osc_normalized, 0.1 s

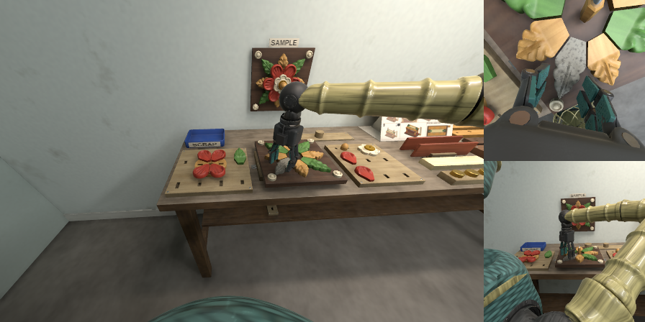R 641 23 39, 0 0 -100, -41 -91 0, 62. Camera 133 25 405, 76 24 -60, 30 -96 0

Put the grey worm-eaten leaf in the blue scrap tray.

[-0.001, -0.001, -0.035, 0.000, 0.000, 0.000, -0.10]
